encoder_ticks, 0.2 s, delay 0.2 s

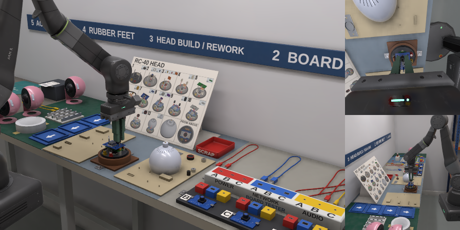R joints 28 30 101 0 48 73, 394 -249 93, 0 0 -100, -98 18 0, 10. Torso joints 435. Base. Camera -630 -959 596, 84 43 -33, 45 -89 1
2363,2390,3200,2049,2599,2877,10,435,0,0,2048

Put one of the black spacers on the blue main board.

2364,2394,3200,2049,2596,2877,8,435,0,0,2048
